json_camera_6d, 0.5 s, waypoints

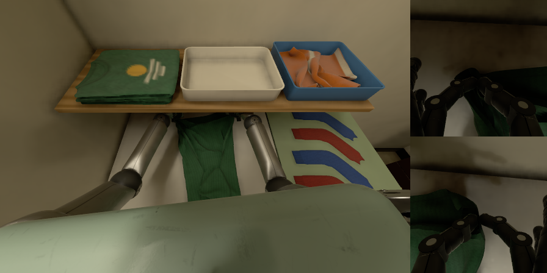R 166 -148 867, -4 -9 99, 99 -16 3, 0, tips 0 -9 146, 23 85 142, 0 8 148, -23 81 144. L -180 -128 889, -7 2 100, 100 3 7, 0, tips 0 7 146, 23 -78 145, 0 -9 148, -23 -77 145. Base. Head -6 59. Camera 1511, 0 -52 -86
{"right": {"position": [0.166, -0.148, 0.867], "rotation": [-0.159, -0.982, -0.099, 0.986, -0.163, 0.029], "gripper": 0.000, "thumb": [0.000, -0.009, 0.146], "index": [0.023, 0.085, 0.142], "middle": [0.000, 0.008, 0.148], "ring": [-0.023, 0.081, 0.144]}, "left": {"position": [-0.180, -0.128, 0.889], "rotation": [0.032, -0.999, 0.018, 0.997, 0.033, 0.069], "gripper": 0.000, "thumb": [0.000, 0.007, 0.146], "index": [0.023, -0.078, 0.145], "middle": [0.000, -0.009, 0.148], "ring": [-0.023, -0.077, 0.145]}, "base": [0.000, 0.000, 0.000], "head": [-0.110, 1.026]}

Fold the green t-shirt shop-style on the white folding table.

{"right": {"position": [0.164, -0.149, 0.861], "rotation": [-0.153, -0.981, -0.122, 0.987, -0.158, 0.031], "gripper": 0.000, "thumb": [0.000, 0.025, 0.122], "index": [0.023, 0.085, 0.143], "middle": [0.000, -0.040, 0.107], "ring": [-0.023, 0.081, 0.144]}, "left": {"position": [-0.180, -0.128, 0.889], "rotation": [0.023, -1.000, 0.016, 0.997, 0.024, 0.076], "gripper": 0.000, "thumb": [0.000, -0.028, 0.122], "index": [0.023, -0.077, 0.145], "middle": [0.000, 0.040, 0.108], "ring": [-0.023, -0.077, 0.145]}, "base": [0.000, 0.000, 0.000], "head": [-0.110, 1.026]}
